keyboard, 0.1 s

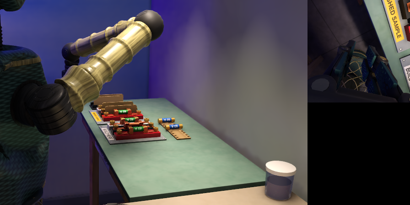R -361 525 1927, 1 100 0, 90 -1 -43, 26. Base. Camera 621, 1 26 97, 100 -3 0

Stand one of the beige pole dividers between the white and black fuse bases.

> d3 r8 w11 e2 z14
